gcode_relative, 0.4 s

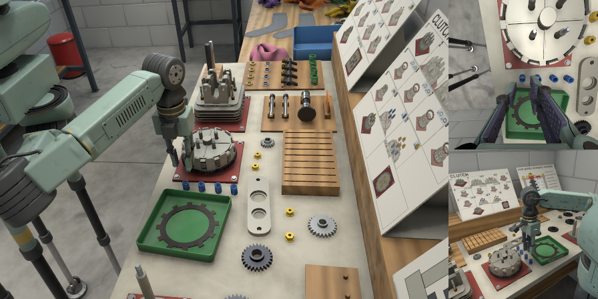R 559 -12 97, 0 1 -100, 100 -4 0, 25. Base. Camera 832 -716 691, -18 77 -61, 98 16 -9

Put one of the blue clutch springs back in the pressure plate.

G91 G1 X-2.4 Y-5.0 Z-36.5 A-0.1 B-0.3 C1.9 S25.5
